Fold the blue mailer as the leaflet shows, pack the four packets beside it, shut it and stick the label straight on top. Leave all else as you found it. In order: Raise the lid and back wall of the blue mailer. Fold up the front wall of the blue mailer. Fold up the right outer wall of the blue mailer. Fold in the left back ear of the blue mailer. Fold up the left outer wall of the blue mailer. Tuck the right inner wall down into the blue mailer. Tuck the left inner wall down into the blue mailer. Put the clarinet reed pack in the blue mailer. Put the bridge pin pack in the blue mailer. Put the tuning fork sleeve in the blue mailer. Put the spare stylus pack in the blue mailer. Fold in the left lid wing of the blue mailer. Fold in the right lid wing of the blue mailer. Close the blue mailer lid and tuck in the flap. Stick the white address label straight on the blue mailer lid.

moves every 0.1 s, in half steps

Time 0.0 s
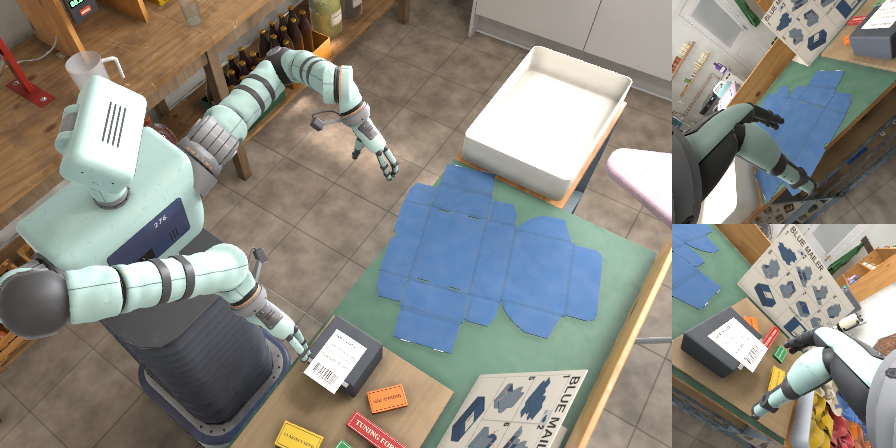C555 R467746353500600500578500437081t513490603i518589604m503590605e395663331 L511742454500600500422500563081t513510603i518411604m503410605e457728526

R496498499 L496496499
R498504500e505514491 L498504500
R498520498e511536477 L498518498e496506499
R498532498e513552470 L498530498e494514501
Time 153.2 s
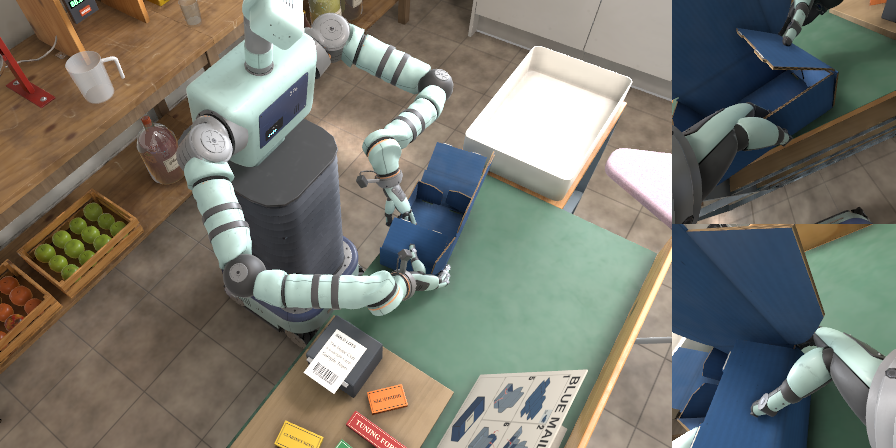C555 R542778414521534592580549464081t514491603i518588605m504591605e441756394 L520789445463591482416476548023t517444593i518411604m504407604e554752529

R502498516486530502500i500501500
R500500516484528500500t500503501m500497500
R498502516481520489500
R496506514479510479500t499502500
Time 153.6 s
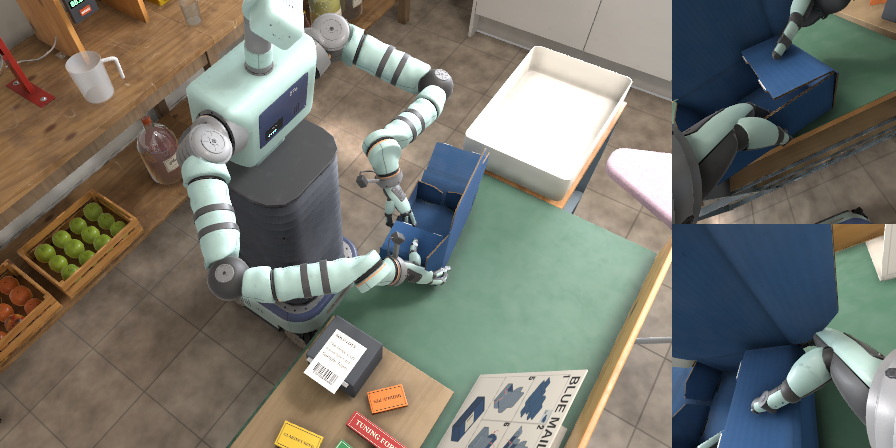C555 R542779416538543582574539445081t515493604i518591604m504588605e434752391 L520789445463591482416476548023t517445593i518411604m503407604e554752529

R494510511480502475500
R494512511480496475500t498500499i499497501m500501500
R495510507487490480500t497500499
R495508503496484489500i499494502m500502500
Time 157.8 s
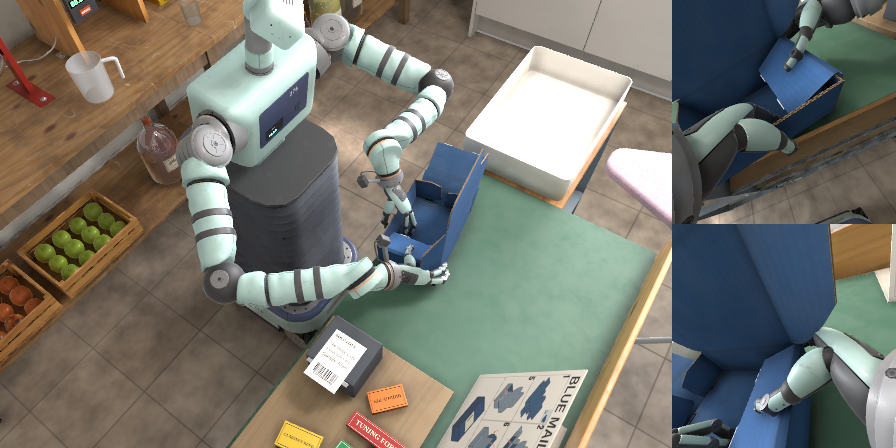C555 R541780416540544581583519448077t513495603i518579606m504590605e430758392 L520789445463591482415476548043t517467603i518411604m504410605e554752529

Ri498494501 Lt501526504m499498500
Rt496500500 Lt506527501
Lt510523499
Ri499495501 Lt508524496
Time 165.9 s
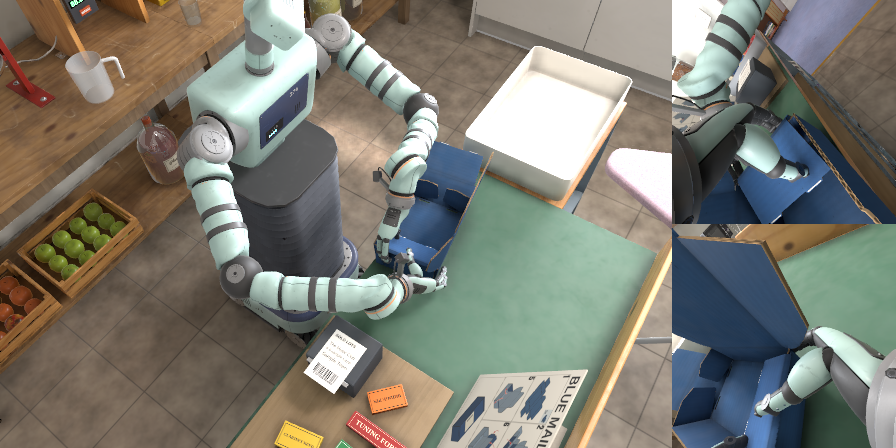C555 R540778412517530594581550469081t511491603i518585605m504590605e439755393 L520781424513599494546499589053t513494605i518428606m504428605e543759514

hold
Lt499499500
Rt501499500 Lt499499499
hold
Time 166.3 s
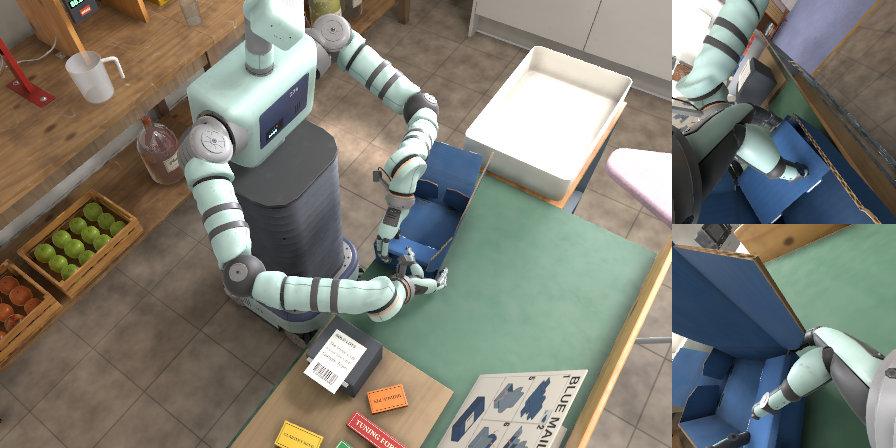C555 R540777412515530594580552471081t512489603i518589604m504590605e441754393 L520781425513599494546499589053t512494604i518428606m504428605e543759514

hold
R499496504 Lt500498500
R497494506 L499498504
hold
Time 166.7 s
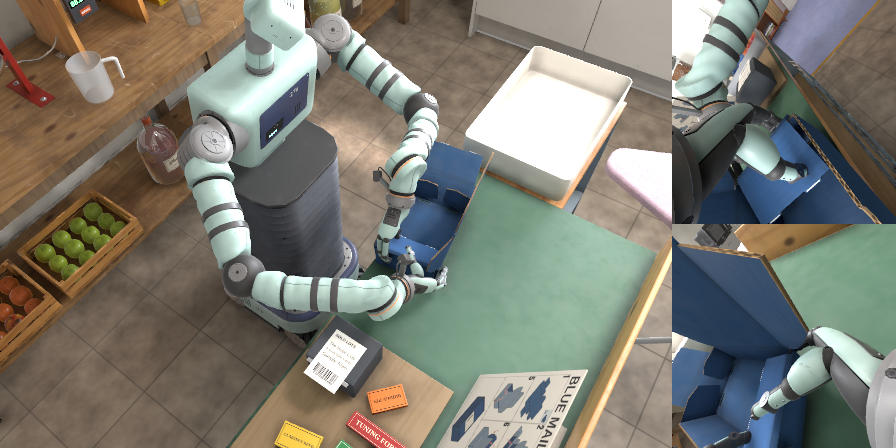C555 R540777412515530594580552470081t513489603i518589604m504590605e441754393 L521781425513599494546499589053t512493604i518428606m504428605e543759514

R497496504 L499498504
hold
hold
L502504502t501496501i500501500m500502500
L502508500t500493501i500504500m500505500
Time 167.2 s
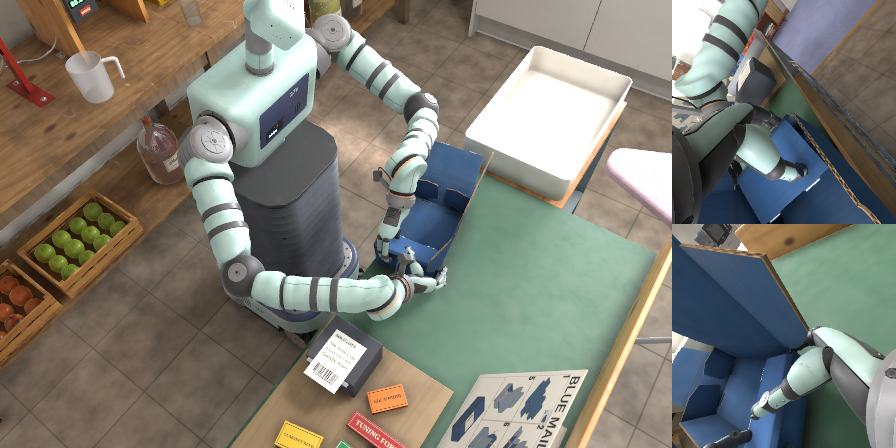C555 R540777412516530594580552470081t513489603i518589604m504590605e440754393 L521781425513599494546499589051t512492604i518428606m504428605e543759515

L500512500m500505500
L498514498t500501500i500504500m500501500
L498514498t500495499i500504499m500502499
L496514497t500494499m500502499
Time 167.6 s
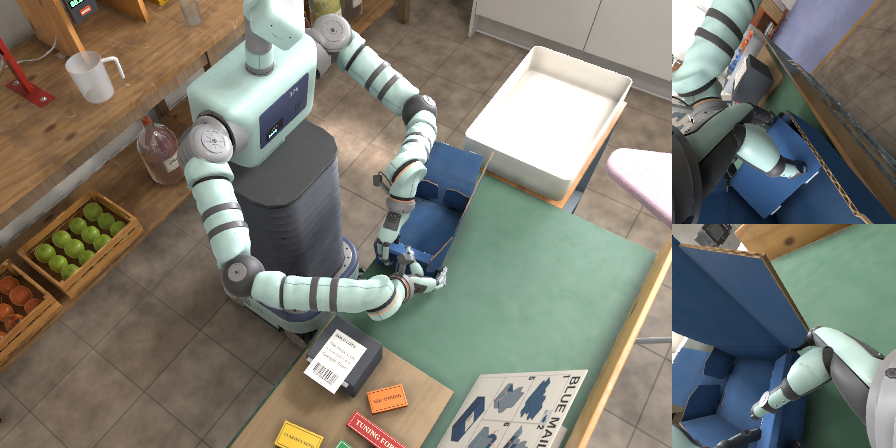C555 R539777412516530594580552470081t513489603i518589604m504590605e440754393 L521785424513599494546499589045t513490605i518433605m504432605e542761514

L496514497t500492499i500503499m500503499
L496512497t501493500i500503500m500504500
L496510497i500503500
L496510497t501495500i500503500m500503500
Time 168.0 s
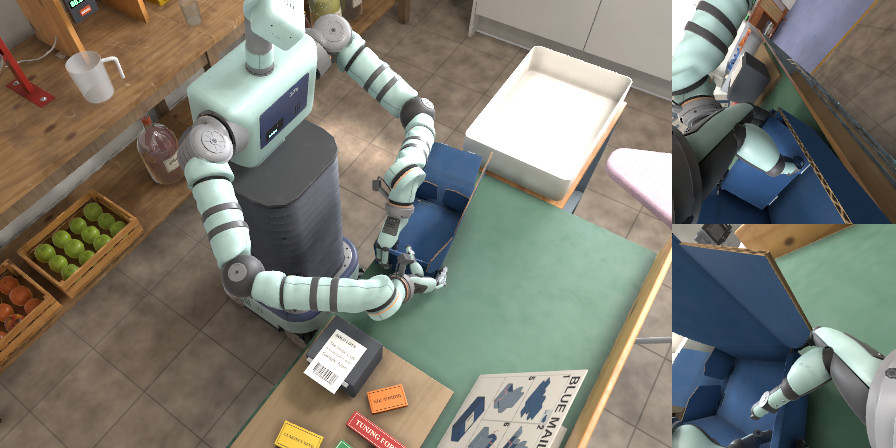C555 R540777412515530594580552470081t513489603i518589604m504590605e440754393 L520788423513599494546499589035t513483604i518436605m504436605e541762514

L496508497t500495499i500504500m500503500
L496506497t500494499i500504500m500503500
L496502497t500494499i500504500m500503500
L498500498t501493499i500504499m500503499
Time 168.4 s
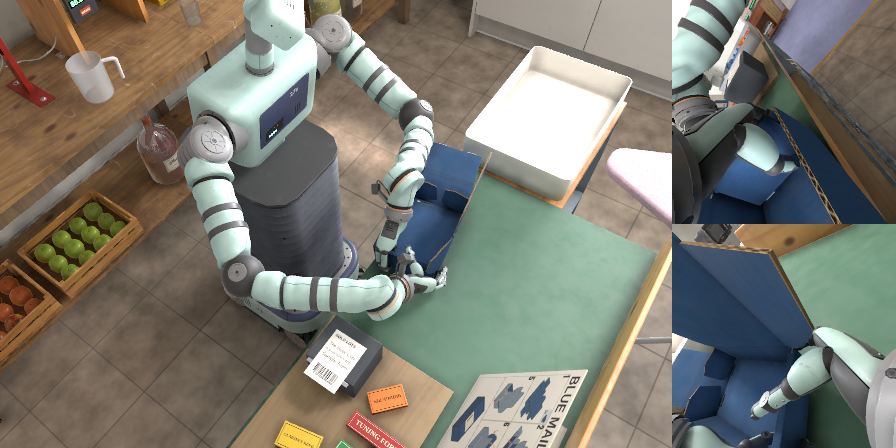C555 R540777412515530594580552470081t513489603i518589604m504590605e440754393 L519789422513599494546499589028t512480604i518440605m504439605e540763513

L497500495t501493499i500505499m500504500
L497498495t501492499i500506499
L496498497t501491498i500506499m500504499
L496498497t501490498i500506499m500504499
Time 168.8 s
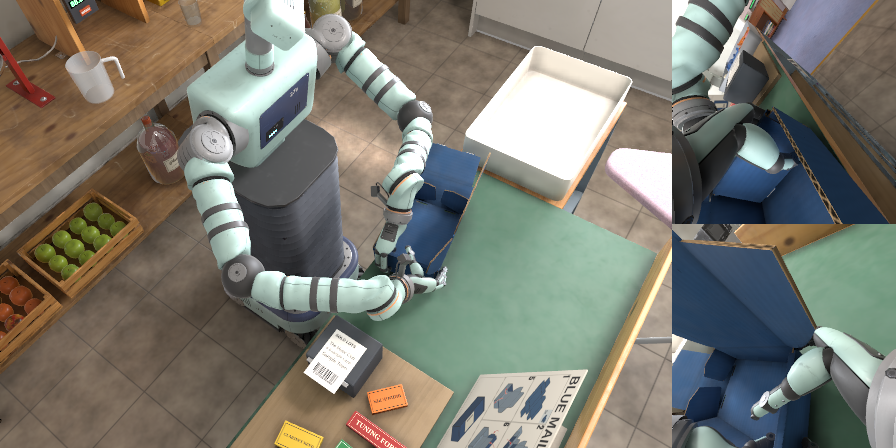C555 R540777412516530594580552470081t513489603i518589604m504590605e440754393 L519790420513599494546499589021t513476604i518443604m504442605e539763512

L496496499t501489497i500507499m500504499
Lt501489497i499507498m500504499
Lt501489497i499508498m500505499
Lt501488497i499509498m500505499
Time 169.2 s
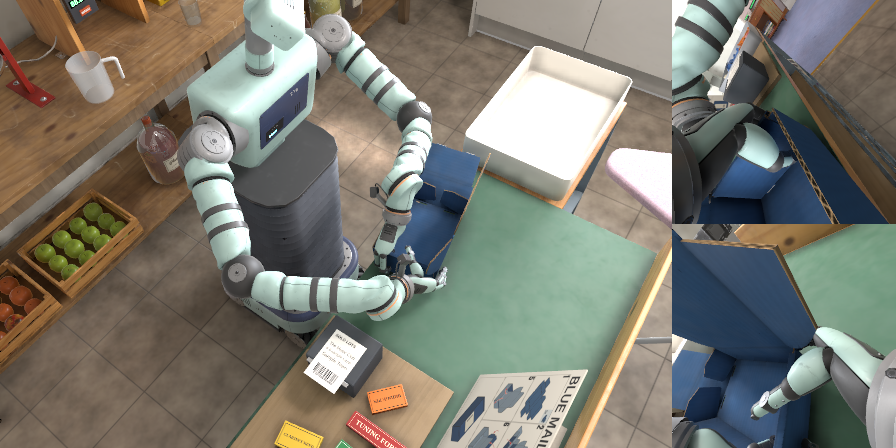C555 R540777412516530594580552470081t513489603i518589604m504590605e440754393 L518790420513599494546499589014t513473603i517446604m504445604e539763512

Lt501488496i500509498m500505499
Lt501486495i500510497m500505498
Lt501484495i500511497m500506499
Lt501483494m500506498
Lt502482493i500512496m500507498
Lt502480492i499514495m500508497
hold
Lt502478491i499515495m500508497
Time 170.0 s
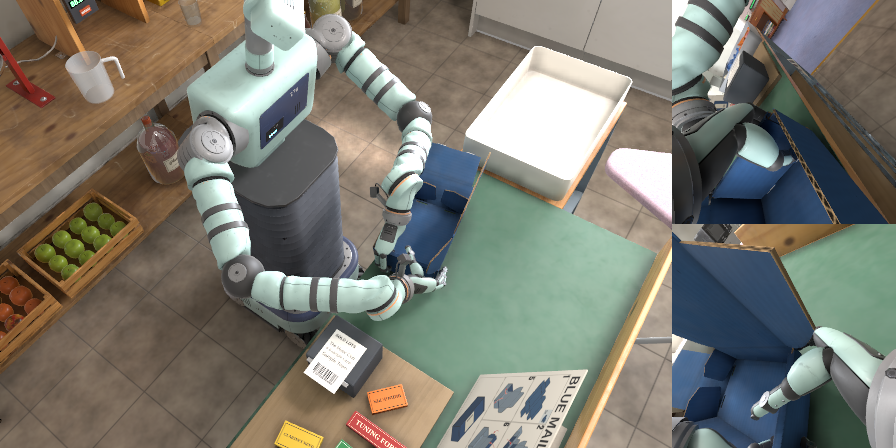C555 R540777412516530594580552470081t513489603i518589604m504590605e440754393 L519790420513599494546499589012t513472604i517448604m503447604e539763512

Lt502477490m500508497
Lt503476490i500515494m500509497
Lt503475489i500516494
Lt503476489i499516493m501510496
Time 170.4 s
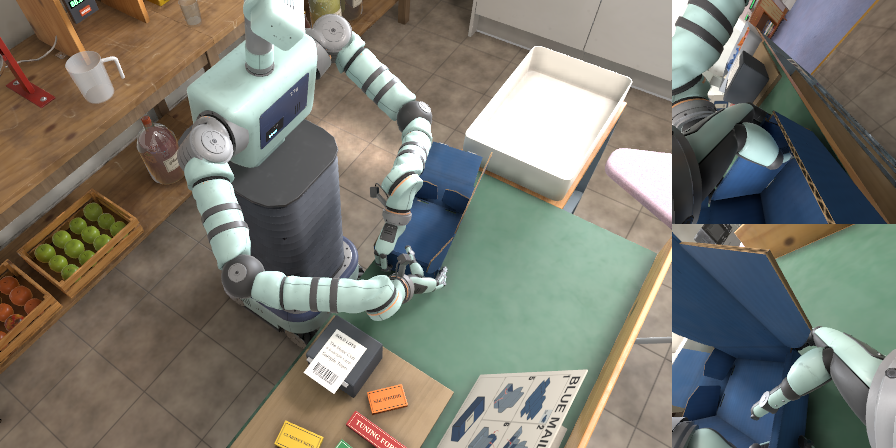C555 R540777412515530594580552470081t513489603i518589604m504590605e440754393 L519790420513599494546499589004t513467602i518451604m503451604e539763512

Li499516493m501509496
Lt503477489i499517493
R493494479502496502500t500505501i500491501m500494500 Lt503475487i499518492m500510496
R484490435508490503500t500511501i500485501m500488500 Lt502473486m500510496
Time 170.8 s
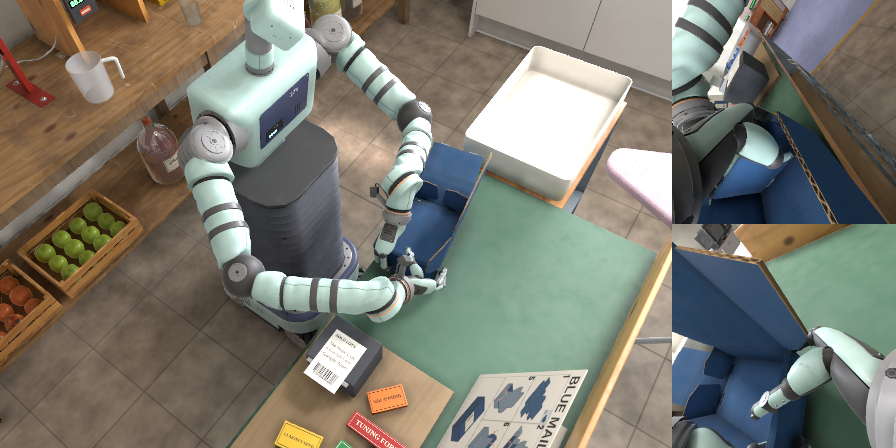C555 R539777410514529595580553472081t513490603i517587605m504589605e441754393 L519790420513599494546499589003t514468603i522453604m503452604e539763512

R467486410508488501500t500511501i500486501m500487500e535494511 L500496502t502471485
R447484409t500513500i500488500m500487500e515502506 L500496502t503470484i495517492m501511495
R432472439t500512500i500495500m500488500e477508494 Lt504469483i495518491m501511494
R423450488500500500500t500505500i500496500m500495500e432506480 Li496519490m501512494
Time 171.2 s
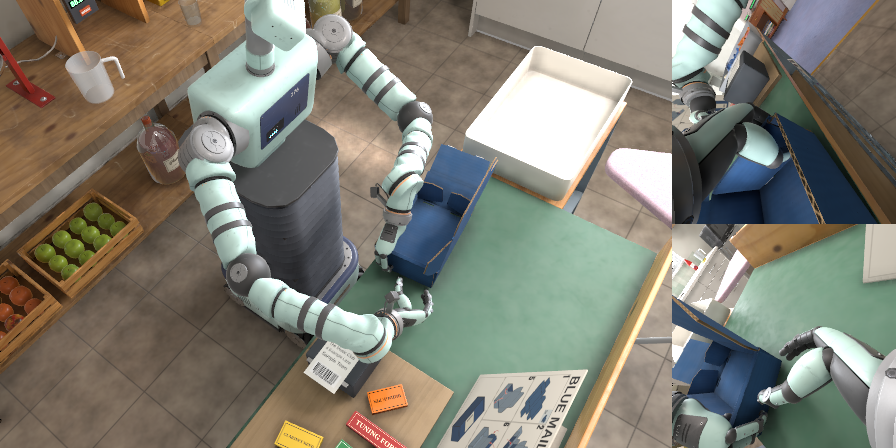C555 R529773392509526596581554478053t513505604i517570605m504572605e441754393 L519790420513599494546499589003t512468603i517452604m503451604e539763512

R428442520496496497500t500505500i500497500m500495500e426498479 Lt505469482i500521489m501513493
R451454527489490494500t500504500m500499500
R477470521481484491500t500513499i500492499m500496500 Lt505468480i499522488
R493484517477480489500t500501500i500499500m499500500
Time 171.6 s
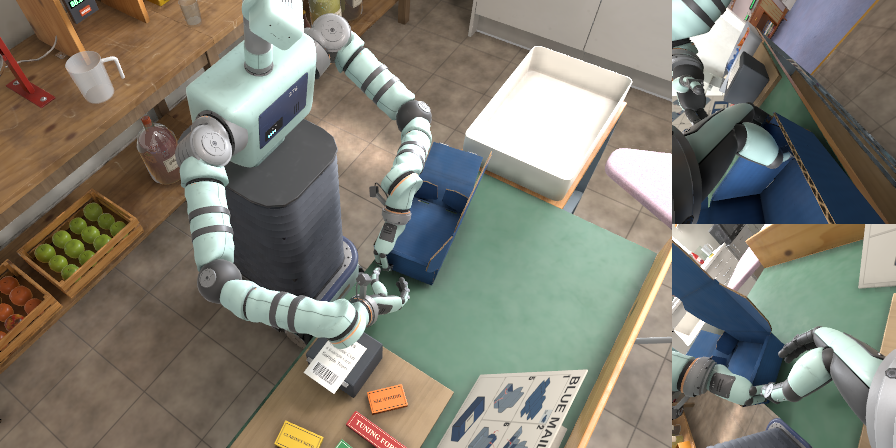C555 R517765395505534594585549478042t513512604i517566605m504568605e429752390 L518789420513599494546499589003t512468603i517452604m501452604e539763512

R502490514476478486500t500499500i500501500m500499500
R502492514474478486500 Lt505467480m504513493
R502490514472478486500
R502490516472478486500
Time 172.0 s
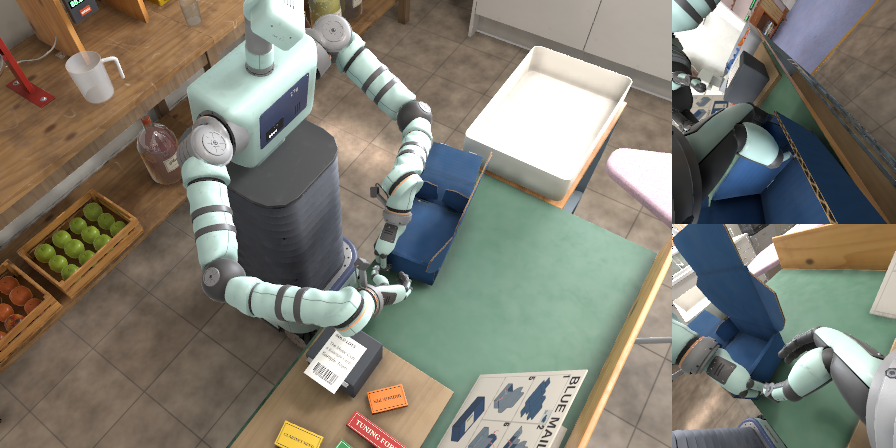C555 R518764397494552585592535485043t513512604i517567605m504567605e431751390 L519790420513599494546499589003t513468603i518452604m507452604e539763512

R502490516474478486500 Lm497512494
R502492514474478486500
R502492514472478486500
R502492514472478486500 Lt506467480m501513493
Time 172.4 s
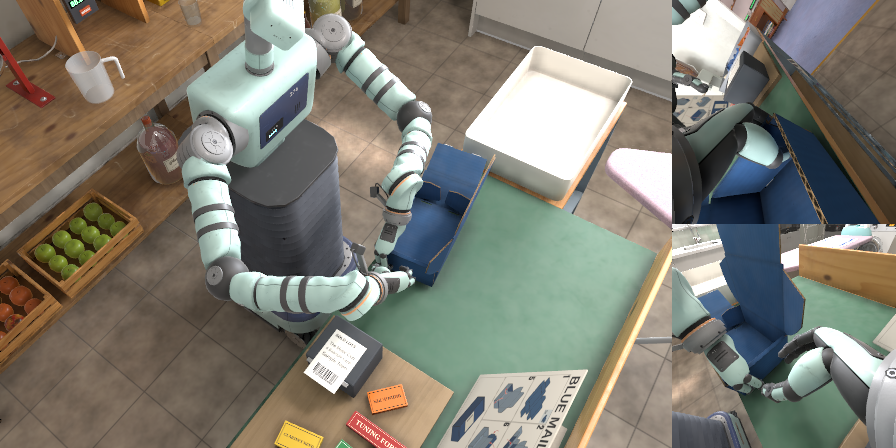C555 R518763399488569571597522495043t513512604i517567605m504567605e433750390 L519790420513599494546499589003t512468603i518453604m502452604e539763512

R500492516474478486500
R500492516474480486500
R502492516474480486500
R502492516474478488500
